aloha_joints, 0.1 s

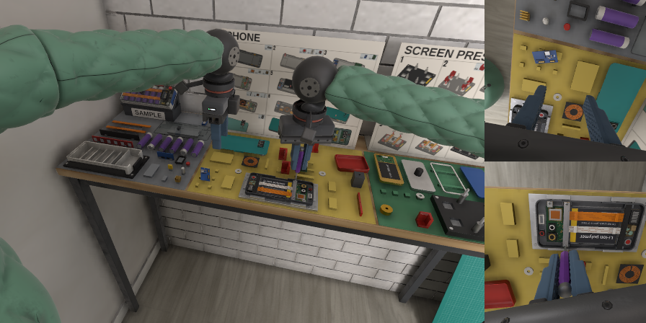R joints 100 -7 -86 70 98 -95 -118, 740 348 70, 0 0 -100, -29 96 0, 13. L joints -34 123 31 95 116 -80 -68, 757 549 97, 0 0 -100, 100 3 0, 51. Torso joints 442. Camera 190 362 488, 77 17 -62, 24 -97 3
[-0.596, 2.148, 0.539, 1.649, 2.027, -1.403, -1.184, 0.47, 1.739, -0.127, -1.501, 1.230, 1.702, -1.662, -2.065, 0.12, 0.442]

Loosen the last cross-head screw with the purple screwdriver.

[-0.596, 2.148, 0.539, 1.650, 2.027, -1.404, -1.184, 0.47, 1.737, -0.126, -1.499, 1.231, 1.700, -1.665, -2.098, 0.00, 0.442]
